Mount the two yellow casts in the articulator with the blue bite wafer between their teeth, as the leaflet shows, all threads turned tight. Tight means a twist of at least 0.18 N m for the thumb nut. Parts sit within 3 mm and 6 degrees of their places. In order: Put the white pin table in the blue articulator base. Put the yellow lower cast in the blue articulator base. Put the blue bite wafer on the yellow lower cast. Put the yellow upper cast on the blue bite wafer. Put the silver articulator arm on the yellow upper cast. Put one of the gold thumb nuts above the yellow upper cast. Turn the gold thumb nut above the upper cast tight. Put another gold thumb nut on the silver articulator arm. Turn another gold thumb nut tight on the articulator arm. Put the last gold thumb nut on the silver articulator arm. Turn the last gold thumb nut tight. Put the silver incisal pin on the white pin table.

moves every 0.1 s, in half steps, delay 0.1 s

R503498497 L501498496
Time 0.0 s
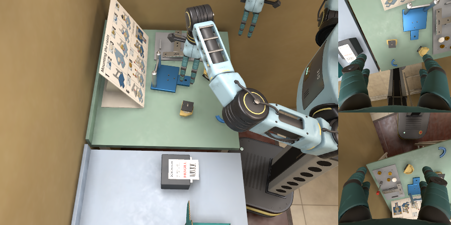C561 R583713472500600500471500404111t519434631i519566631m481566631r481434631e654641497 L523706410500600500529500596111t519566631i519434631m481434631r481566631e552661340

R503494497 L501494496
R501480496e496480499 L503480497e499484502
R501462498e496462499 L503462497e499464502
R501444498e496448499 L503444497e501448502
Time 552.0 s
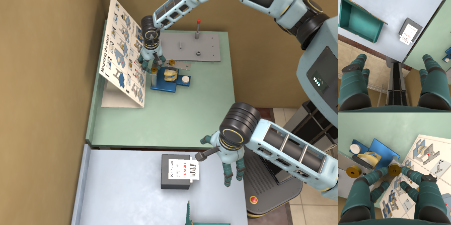C561 R486748441500600500409500458023t518480631i519520631m481519631r481481631e547646446 L538688317500600500456500590111t519566631i519434631m481434631r481566631e607643284

R508496500500520500500t500499500m500496500r500504500
Rt500503499i500494498m500497499r500503499
R504498499t500508498i500488496m500492497r500508497
Rt500512496i500482493m500487494r500513494
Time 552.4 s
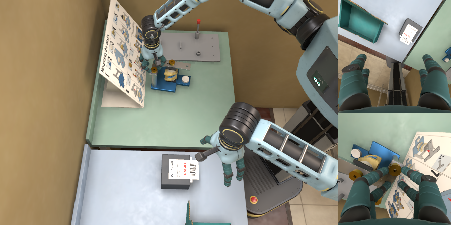C561 R486748441500600500406500467021t518482631i519519631m481515630r481485630e547646446 L538688317500600500456500590111t519566631i519434631m481434631r481566631e607643284

hold
Rt500511496i500482493m500491496r500509496
Ri500482494m500495499r500505499
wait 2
R502496499500498500500t500508498i500487496m500497499r500503499
R502496499500496500500t500503499i500495498m500499499r500501499
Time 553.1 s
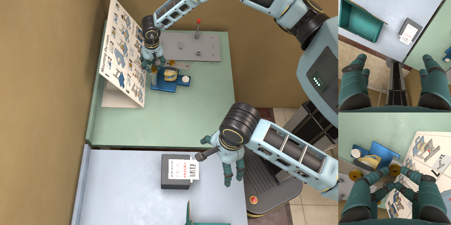C561 R486748441500600500406500466019t518483630i519519631m481506628r481494628e547646446 L539688317500600500456500590111t519566631i519434631m481434631r481566631e607643284

R502498499500488500500t500499500i500501500m500501500r500499500
R501498498502482501500t500497500i500503500m500503500r500497500
R501498498500480500500t500495500i500505500m500505500r500495500
R501498498500482500500t500494500i500505500m500511502r500489502
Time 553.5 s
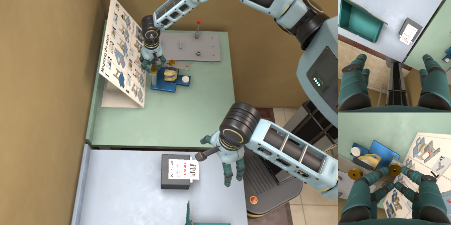C561 R486748441500600500408500460024t518480631i519521631m481508628r481492628e547646446 L539688317500600500456500590111t519566631i519434631m481434631r481566631e607643284

Rt500496500i500503500m500512503r500488503
Rt500499500i500501500m500511503r500489503
Ri500499500m500508502r500492502
hold
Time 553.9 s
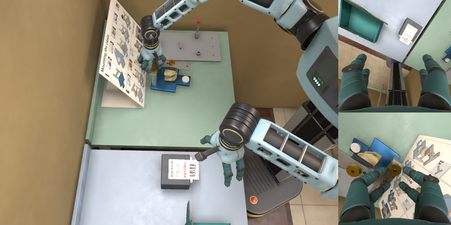C561 R486748441500600500411500454032t518476631i519525631m481520630r481480630e547647446 L538688317500600500456500590111t519566631i519434631m481434631r481566631e607643284

hold
R504496499499502502500t500509500i500495500m500496500r500504500
R504498499499506502500i500495500
R506498500500516500500t500504500i500495500
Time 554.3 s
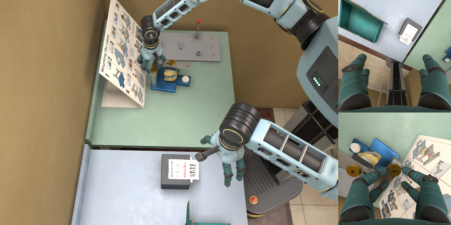C561 R486748441500600500411500455026t518480631i519522631m481521631r481479631e547646447 L539688317500600500456500590111t519566631i519434631m481434631r481566631e607643284

R506498500500524500500t500498500i500499500m500495500r500505500
R506498500500522500500t500498500m500496500r500504500
Rt500505499i500493498m500496499r500504499
Rt500510497i500487495m500491496r500509496
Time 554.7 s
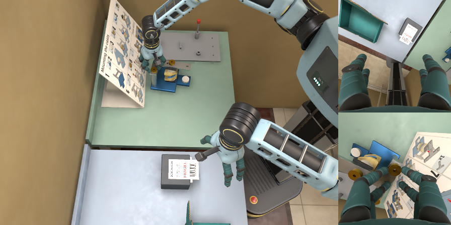C561 R486748441500600500406500466023t518480631i519520631m481516631r481484631e547646446 L538688317500600500456500590111t519566631i519434631m481434631r481566631e607643284

R504498499502502501500t500513496i500482493m500487494r500513494
hold
Ri500483494
R502496499500500500500t500511496m500496499r500504499
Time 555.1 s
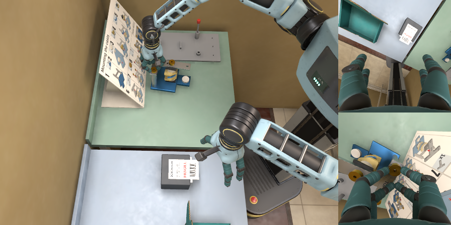C561 R486748441500600500406500467019t518483631i519519631m481507626r481493626e547645446 L539688317500600500456500590111t519566631i519434631m481434631r481566631e607643284

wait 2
R502496499500498500500t500509497i500487496m500497499r500503499
R502496499500494500500t500503499i500496499m500499499r500501499
R502496499500488500500t500499500i500501500m500501500r500499500
R501498498500484500500t500497500i500503500m500503500r500497500
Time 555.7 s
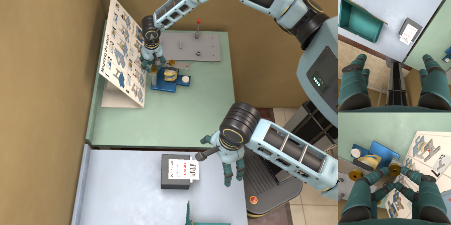C561 R486748441500600500406500466020t518482631i519519631m481507627r481493627e547646446 L539688317500600500456500590111t519566631i519434631m481434631r481566631e607643284

R501498498500482500500t500495500i500505500m500505500r500495500
R501498498500482500500t500494500i500506500m500511502r500489502
Ri500503500m500512503r500488503
R504498499499494502500t500499500i500501500m500511503r500489503
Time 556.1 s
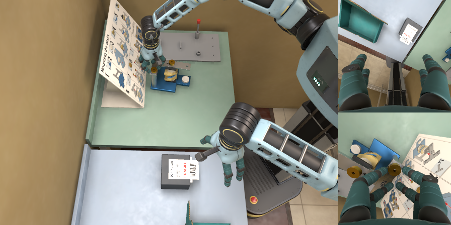C561 R486748441500600500411500455031t518476631i519525631m481513628r481487628e547646446 L539688317500600500456500590111t519566631i519434631m481434631r481566631e607643284

Ri500499500m500508502
Rt500501500r500495501
Rm500503501r500497501
hold
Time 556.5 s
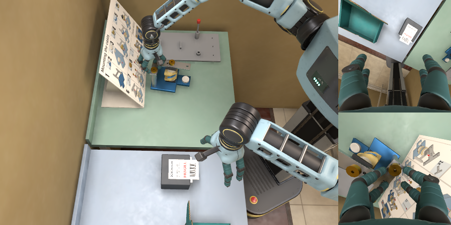C561 R486748441499600500411499454032t518476631i519524631m481523631r481477630e547646446 L539688317500600500456500590111t519566631i519434631m481434631r481566631e607643284

hold
R502498499500502500500t500505500i500495500m500496500r500504500
R504498499500506500500m500495500
R506498500500516500500t500505500i500495500r500505500
R508498500500524500500t500505500i500495500m500495500r500505500
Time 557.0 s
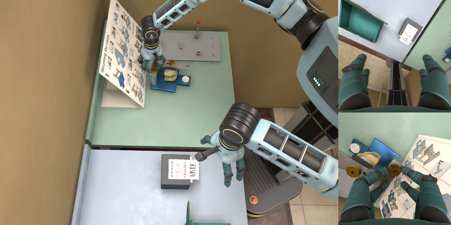C561 R486748441500600500410500456024t518480631i519521631m481520631r481480631e547646446 L538688317500600500456500590111t519566631i519434631m481434631r481566631e607643284

R506498500500522500500t501500500i500499500m500495500r500504500
R504496499500514500500t500501500i500498499m500499500r500501500
Rt500505498i500492497m500495498r500505498
Rt500509497i500486495m500490496r500511496
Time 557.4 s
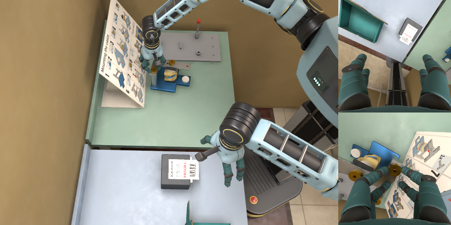C561 R486748441500600500406500467022t519481631i519520631m481516631r481484631e547646446 L539688317500600500456500590111t519566631i519434631m481434631r481566631e607643284

R504498499t500512496i500482494m500486494r500514494
Rt500511496
Rt500512496i500483494r500507497
hold
